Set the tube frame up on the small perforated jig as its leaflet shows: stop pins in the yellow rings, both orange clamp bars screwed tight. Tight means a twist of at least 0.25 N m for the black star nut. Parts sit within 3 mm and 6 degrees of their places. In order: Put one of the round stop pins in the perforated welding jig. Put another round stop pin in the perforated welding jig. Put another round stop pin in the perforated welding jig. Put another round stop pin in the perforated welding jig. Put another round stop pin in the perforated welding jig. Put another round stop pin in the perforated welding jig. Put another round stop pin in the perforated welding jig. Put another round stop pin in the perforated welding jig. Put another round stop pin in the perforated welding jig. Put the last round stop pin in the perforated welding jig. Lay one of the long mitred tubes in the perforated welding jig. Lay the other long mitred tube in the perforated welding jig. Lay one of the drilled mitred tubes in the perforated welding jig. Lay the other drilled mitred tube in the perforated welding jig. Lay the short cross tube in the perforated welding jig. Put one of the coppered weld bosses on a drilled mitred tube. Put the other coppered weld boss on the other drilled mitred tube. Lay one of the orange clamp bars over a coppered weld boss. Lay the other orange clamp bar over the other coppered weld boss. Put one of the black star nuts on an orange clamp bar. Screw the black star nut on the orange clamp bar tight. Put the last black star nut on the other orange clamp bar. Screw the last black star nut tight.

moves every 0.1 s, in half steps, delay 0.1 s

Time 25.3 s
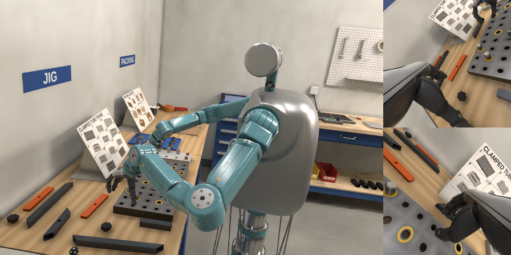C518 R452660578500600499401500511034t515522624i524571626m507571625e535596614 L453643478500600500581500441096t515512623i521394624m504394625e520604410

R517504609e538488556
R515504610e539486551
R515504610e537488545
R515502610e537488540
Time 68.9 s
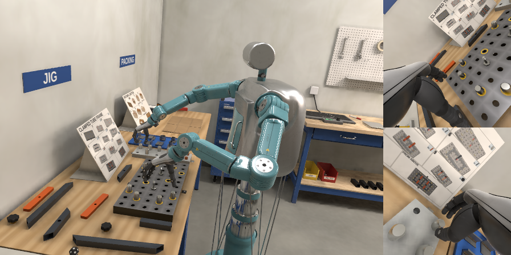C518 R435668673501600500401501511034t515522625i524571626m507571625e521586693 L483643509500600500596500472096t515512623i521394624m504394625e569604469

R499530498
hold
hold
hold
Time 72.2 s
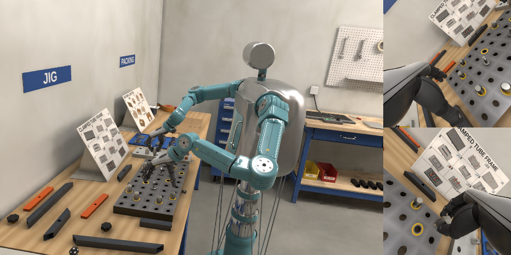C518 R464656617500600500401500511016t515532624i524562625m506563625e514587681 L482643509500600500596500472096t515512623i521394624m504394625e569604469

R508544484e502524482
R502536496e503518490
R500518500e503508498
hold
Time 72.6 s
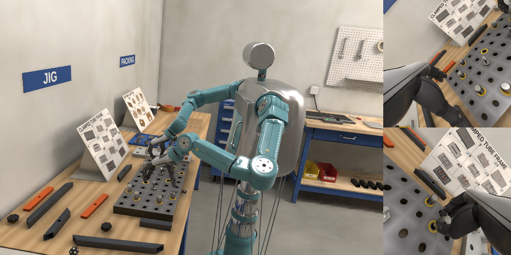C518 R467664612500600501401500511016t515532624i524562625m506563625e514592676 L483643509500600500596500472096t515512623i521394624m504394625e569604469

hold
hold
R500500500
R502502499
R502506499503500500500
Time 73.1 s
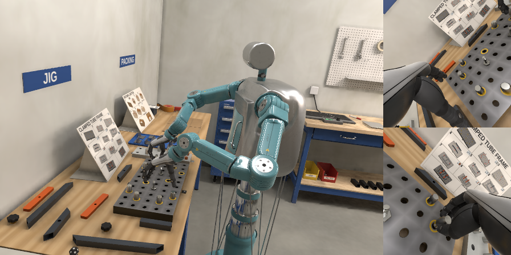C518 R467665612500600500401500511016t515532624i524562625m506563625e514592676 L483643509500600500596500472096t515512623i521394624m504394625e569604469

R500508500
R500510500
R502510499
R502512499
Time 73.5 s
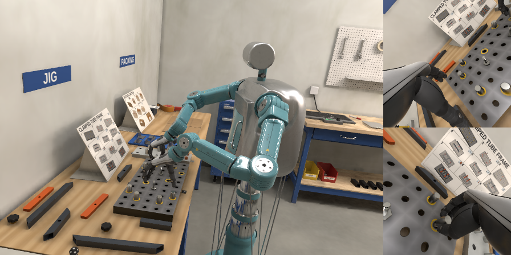C518 R467667612500600502401500511016t515532624i524562625m506563625e514593675 L483643509500600500596500472096t515512623i521394624m504394625e569604469

R500512500
R500510500
R500510500
R500510500
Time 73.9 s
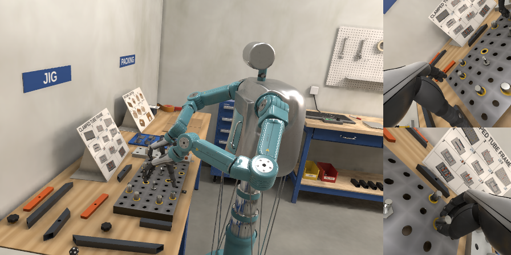C518 R467669612500600502401500511016t515532624i524562625m506563625e514595674 L483643509500600500596500472096t515512623i521394624m504394625e569604469

R501508502
hold
hold
Rt502511497i498494498m500494498
R500500500t501505499i499497499m500498499
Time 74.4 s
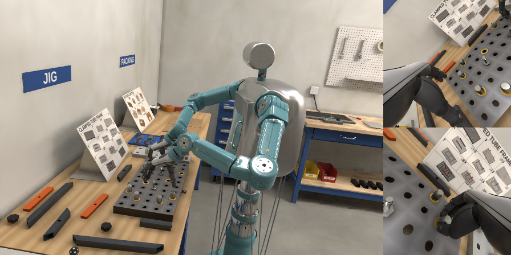C518 R467670612500600502401500511016t515532624i524562625m506563625e515596674 L483643509500600500596500472096t515512623i521394624m504394625e569604469

Rt500499500i501500500m500501500
Rt500499500i500501500m500501500
Rt500498500i500502500m500502500
Rt500498500i500502500m500502500
Rt500495500i500505500m500505500
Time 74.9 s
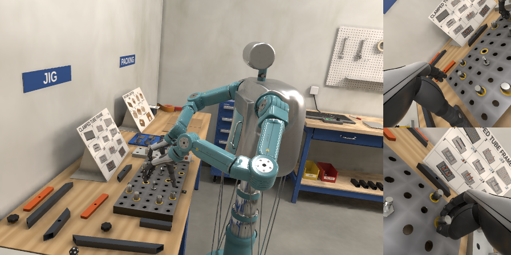C518 R467670612500600502401500511019t515530625i525563625m506565625e515596674 L483643509500600500596500472096t515512623i521394624m504394625e569604469

Rt500493500i500507500m500506500
Rm500504500
Ri499503500
hold
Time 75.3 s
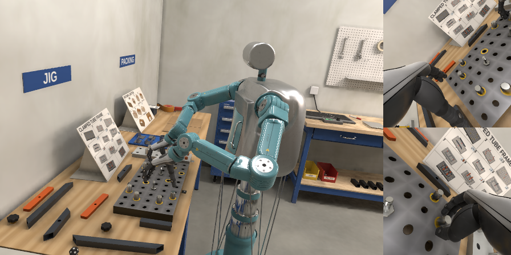C518 R467670612500600502401500511032t515523625i525570625m506571625e515596674 L483643509500600500596500472096t515512623i521394624m504394625e569604469

R500480500
R498456501
R494446512e492466520
R488454528
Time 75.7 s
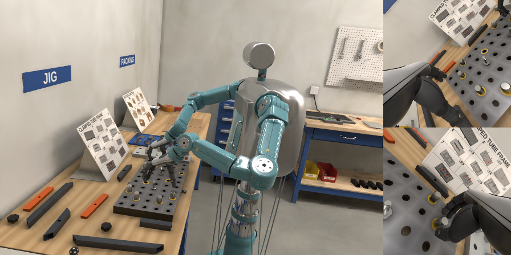C518 R467668612500600502401500511034t515522625i524571625m506571625e514594675 L483643509500600500596500472096t515512623i521394624m504394625e569604469

R477474554
R467492573
R460502588
R459506594497500500500e522480551
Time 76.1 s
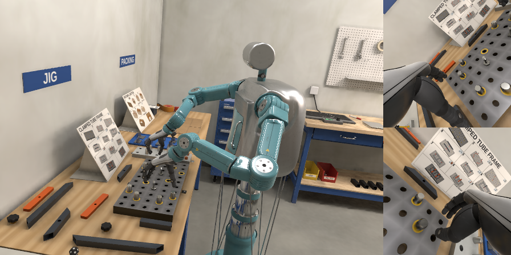C518 R463660623500600502401500511034t515522625i524571625m506571625e516588683 L483643509500600500596500472096t515512623i521394624m504394625e569604469

R459508594
R459506594
R460506588
R464510580
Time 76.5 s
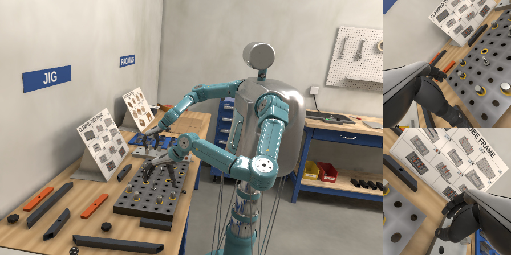C518 R454661643500600500401500511034t515522625i524571625m506571625e520585693 L483643509500600500596500472096t515512623i521394624m504394625e569604469

R475528558
R486546532
R495552514
R498544504e497518485
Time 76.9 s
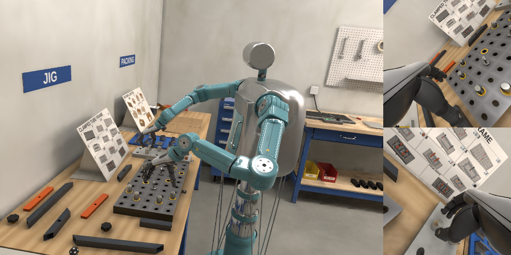C518 R448667655501600500401501511034t515522625i524571625m506571625e523587696 L483643509500600500596500472096t515512623i521394624m504394625e569604469

R500528500e497510490
Re499504496
hold
R500500500
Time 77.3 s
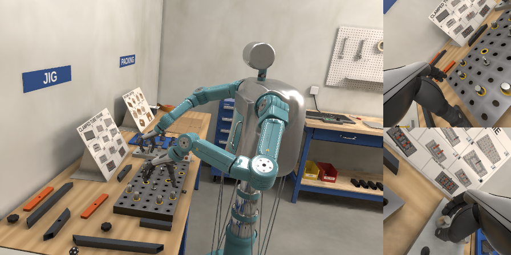C518 R448673656500600500401500511034t515522625i524571625m506571625e522590693 L483643509500600500596500472096t515512623i521394624m504394625e569604469

Rt500503500i500498500m500499500
Rt500506500i500495500m500495500
Rt500506500
Rt500505500i500495500m500495500
Rt500505500i500495500m500495500
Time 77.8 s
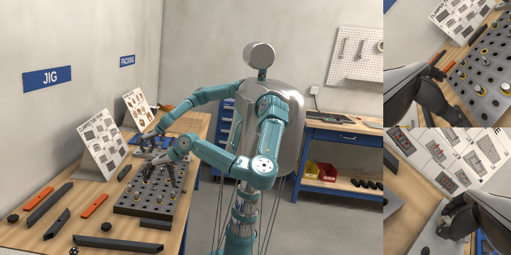C518 R448673656500600500401500511027t515526625i524568625m506568625e522590693 L483643509500600500596500472096t515512623i521394624m504394625e569604469

Rt500504500i500495500m500495500
Rt500499500i500495500m500495500
Rt500504498i500498499m500499499
Rt501510497i499497498m500498498
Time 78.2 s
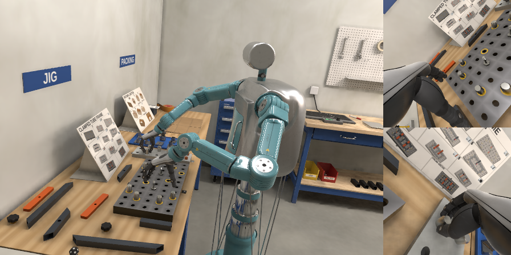C518 R448673656500600500401500511019t515529625i524563626m506563626e522590693 L483643509500600500596500472096t515512623i521394624m504394625e569604469

Rt502516496i499496498m500496498
R500498500
R500478500t501512497i499494499m499494498
R500452500i499493498
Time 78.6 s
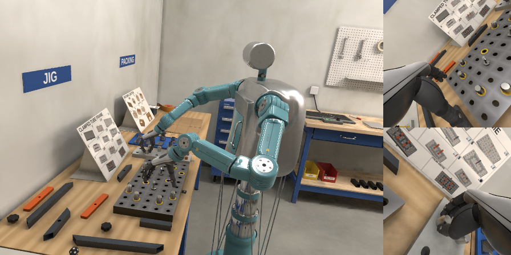C518 R448673656500600500401500511016t515532624i524563625m507564625e522590693 L483643509500600500596500472096t515512623i521394624m504394625e569604469

R507440490
R519440479
R540460456e503482510
R556482437e498494501
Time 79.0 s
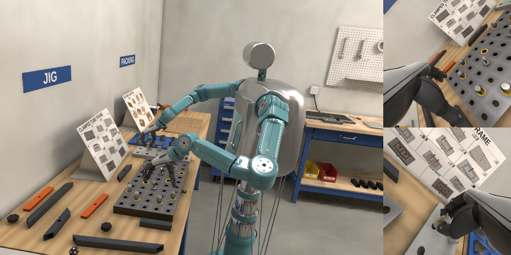C518 R450662654500600500401500511016t515532624i524563625m506563625e523585697 L483643509500600500596500472096t515512623i521394624m504394625e569604469

R566496425e493506490
R570498422
R571500421
R573500420
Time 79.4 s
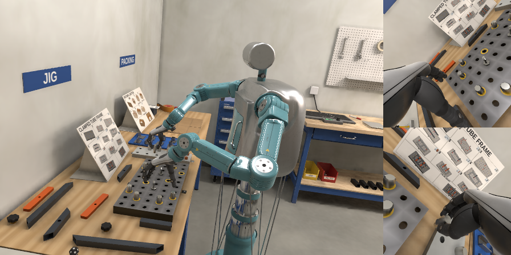C518 R463660639500600501401500511016t515532624i524563625m506563625e522585696 L483643509500600500596500472096t515512623i521394624m504394625e569604469

R573500420e483520463
R571500421e480522455
R571500421e481526450
R574502422499500498500e481530442
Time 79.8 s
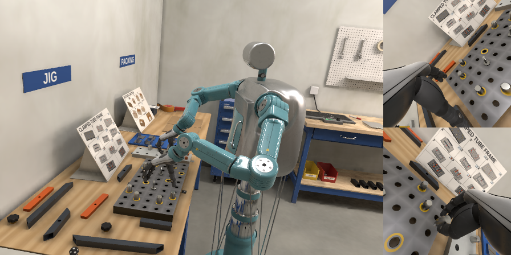C518 R479660622500600500401500511016t515532624i524563625m506563625e519590688 L483643509500600500596500472096t515512623i521394624m504394625e569604469

R571500421e483530436
R570500422e486532429
R564500429e491532430
R557504439e495530435
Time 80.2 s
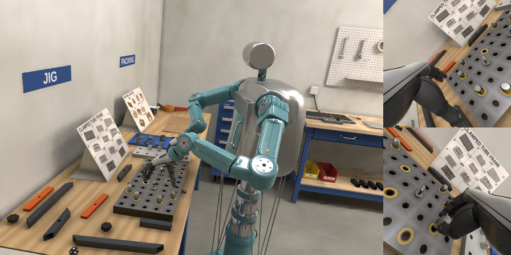C518 R492660608500600500401500511016t515532624i524563625m506563625e516597675 L483643509500600500596500472096t515512623i521394624m504394625e569604469

R538516457e500524453
R519528479
R507522493
R502510499
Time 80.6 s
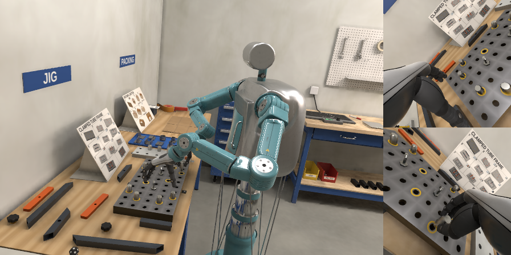C518 R503663596500600500401500511016t515532624i524563625m506563625e516602664 L483643509500600500596500472096t515512623i521394624m504394625e569604469

hold
hold
hold
R500500500501500502500
R501502502
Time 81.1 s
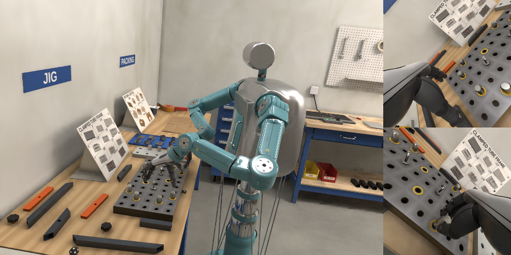C518 R503665596500600500401500511016t515532624i524563625m506563625e516603664 L483643509500600500596500472096t515512623i521394624m504394625e569604469

R503506500501500502500
R500510500t500511496
R500510500
R500510500
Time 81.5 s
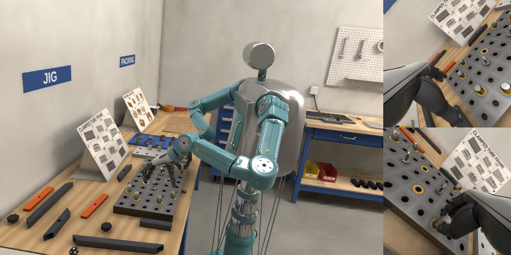C518 R503666596499600501401499511016t515532624i524563625m506563625e516604664 L483643509500600500596500472096t515512623i521394624m504394625e569604469

R500510500
R500512500
R500512500
R500512500
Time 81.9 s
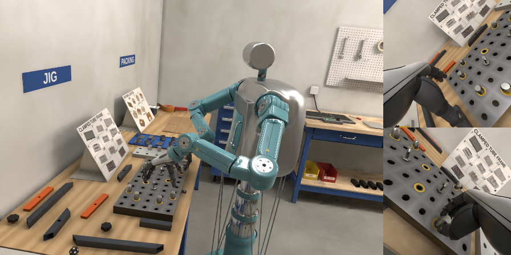C518 R503668596499600501401499511016t515531624i524563625m506563625e517605664 L483643509500600500596500472096t515512623i521394624m504394625e569604469

R500508500
hold
hold
R500500500t500508498i499495499m501496498
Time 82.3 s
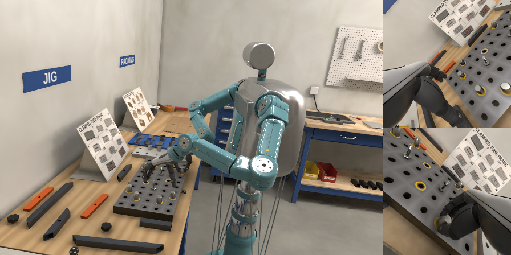C518 R503670596499600501401499511016t515531624i524563625m506563625e517606663 L483643509500600500596500472096t515512623i521394624m504394625e569604469

Rt500503499i500498499m500499499
Rt500499500i500501500m500501500
Rt500499500i500502500m499501500
Rt500499500i500502500m500502500
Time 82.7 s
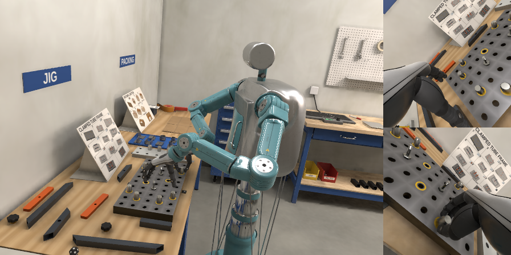C518 R503670596499600501401499511018t514530624i524563625m506564625e517606663 L483643509500600500596500472096t515512623i521394624m504394625e569604469

Rt500498500i500503500m500503500
Rt500494500i500506500m500506500
Rt501494500
Rm500504500
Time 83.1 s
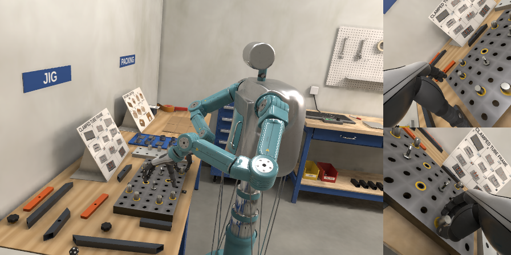C518 R503670596499600501401499511028t514526624i524568625m506569625e517606663 L483643509500600500596500472096t515512623i521394624m504394625e569604469

Ri500502500m501502500
R500496500
R500472500
R498448504e486474505
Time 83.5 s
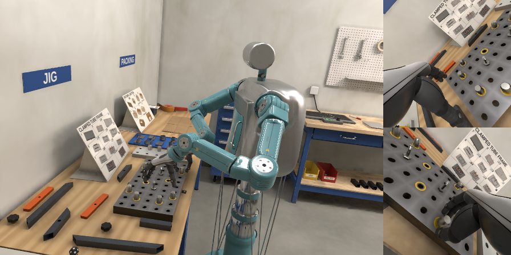C518 R503670596499600501401499511033t515523624i524571625m506571625e517606663 L483643509500600500596500472096t515512623i521394624m504394625e569604469

R486448522
R469460542
R452480567
R444496583e510464582
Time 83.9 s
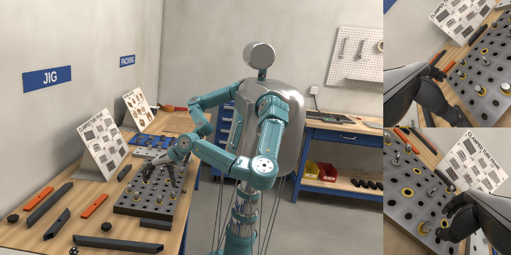C518 R500660600499600501401499511033t515523624i524571625m507571625e515600669 L483643509500600500596500472096t515512623i521394624m504394625e569604469

R437502590e517460584
R435504591
R435504591
R437504590
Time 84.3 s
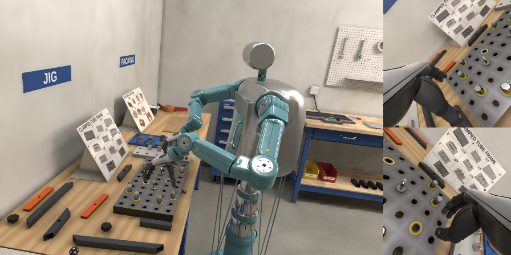C518 R485660621499600501401499511033t515523624i524571625m507571625e519592686 L483643509500600500596500472096t515512623i521394624m504394625e569604469

R437502590e528468556
R435504591499500498500e527470547
R435504591e525472541
R438504592
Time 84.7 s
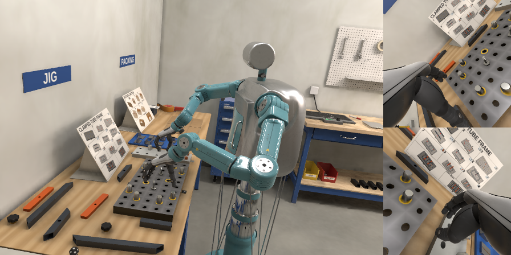C518 R471661641500600500401500511033t515523624i524571625m507571625e525586699 L483643509500600500596500472096t515512623i521394624m504394625e569604469

R435502591
R437502590
R439504586
R443510581
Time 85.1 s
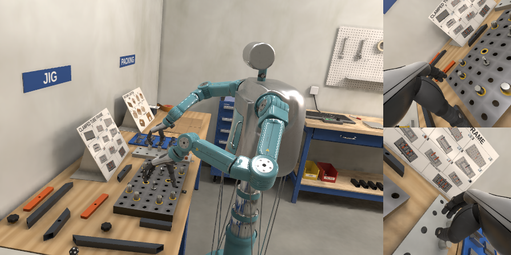C518 R458662660501600500401501511033t515523624i524571625m507571625e529582704 L483643509500600500596500472096t515512623i521394624m504394625e569604469

R456526562e491502491
R474544539
R488550518
R498546504
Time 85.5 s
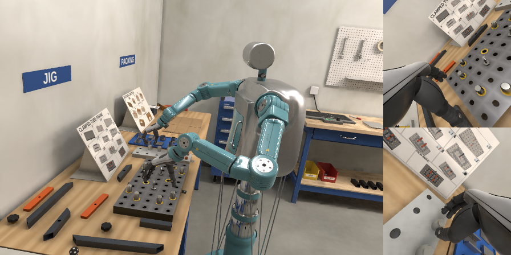C518 R450668671501600500401501511033t515523624i524571625m507571625e528583703 L483643509500600500596500472096t515512623i521394624m504394625e569604469

R500528500
hold
hold
hold
Rt500502500i500498500m500498500
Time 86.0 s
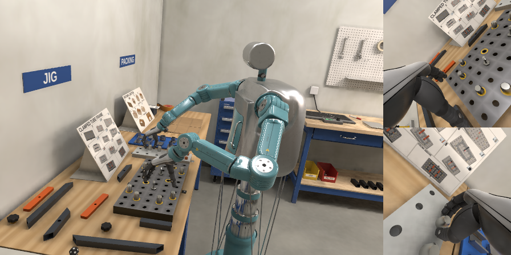C518 R450673672500600500401500511033t515523624i524571625m507571625e527587701 L483643509500600500596500472096t515512623i521394624m504394625e569604469

Rt500504500i500496500m500496500
Ri500496500m500496500
Rt500503500i500496500m500496500
Rt500503500i500495500m500496500
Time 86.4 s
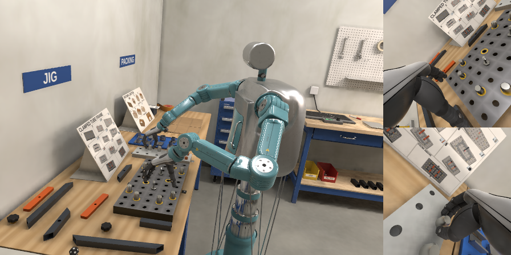C518 R450673672500600500401500511026t515527624i524568625m507568625e527587701 L483643509500600500596500472096t515512623i521394624m504394625e569604469

Rm500496500
Rt500503500i500495500m500496500
Rt500503500i500495500m500496500
Rt500499500i499500500m499500500
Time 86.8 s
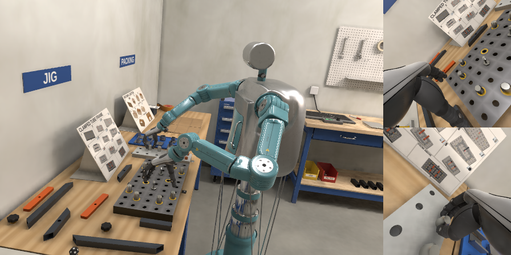C518 R450673672500600500401500511019t516529624i524563625m507563625e527587701 L483643509500600500596500472096t515512623i521394624m504394625e569604469

Rt500504499i499499499m500499499
Rt501510497i499497498m500496498
Rt501513497i499494498m500495498
R500496500t501511497
R500472500m500494498
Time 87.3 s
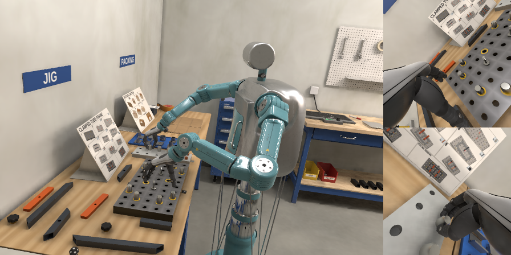C518 R450673672500600500401500511017t516530624i524562625m506563625e527587701 L483643509500600500596500472096t515512623i521394624m504394625e569604469

R502450496i499494498
R515448477t500511497
R530460453
R546476430e500492503
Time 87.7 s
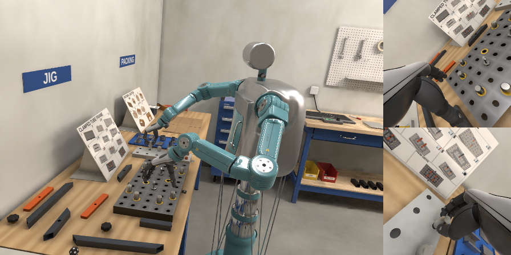C518 R450667671500600500401500511017t516531624i524562625m507562625e529583704 L482643509500600500596500472096t515512623i521394624m504394625e569604469

R556490417e494500495
R561496411e491510487
R561496411e486514481
R560496409e481516474
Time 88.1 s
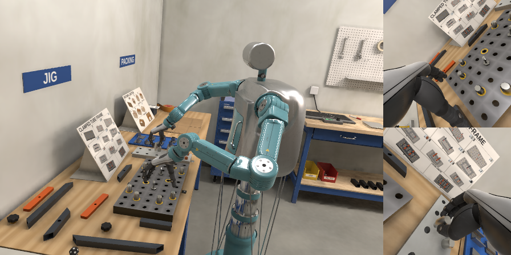C518 R462662653500600500401500511016t515531624i524562625m507562625e528583703 L483643509500600500596500472096t515512623i521394624m504394625e569604469

R560496409e478522466
R560494409e473522460
R561496411e472524454
R561496411e471526447
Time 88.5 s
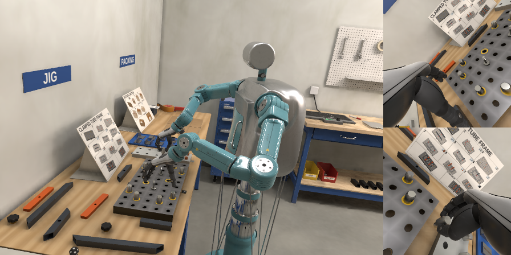C518 R475661634500600500401500511016t515531624i524562625m507562625e524587696 L483643509500600500596500472096t515512623i521394624m504394625e569604469

R559496411e473528438
R553498420e475526439
R545502433e482526444
R530516456e491524460
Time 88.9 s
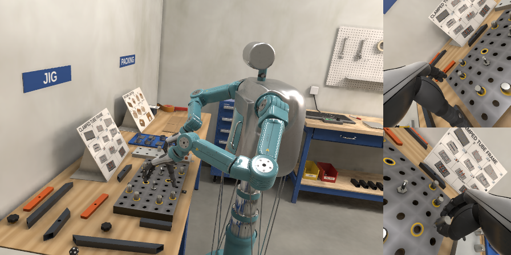C518 R488660616500600500401500511016t515531624i524562625m507562625e518593684 L483643509500600500596500472096t515512623i521394624m504394625e569604469

R515526479e501520477
R505520494e503512490
R502508499e502504499
hold
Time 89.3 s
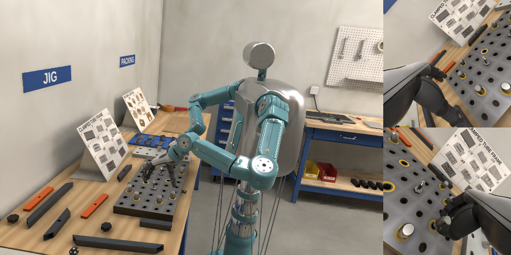C518 R492664610500600500401500511016t515531624i524562625m507562625e517597678 L482643509500600500596500472096t515512623i521394624m504394625e569604469

hold
hold
R500500500
R500504500503500500500
R499508498
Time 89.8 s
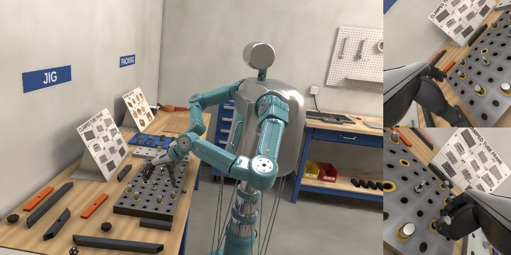C518 R492665610500600500401500511016t515531624i524562625m507562625e517597678 L483643509500600500596500472096t515512623i521394624m504394625e569604469

R499510498
R500510500
R501510502
R500512500
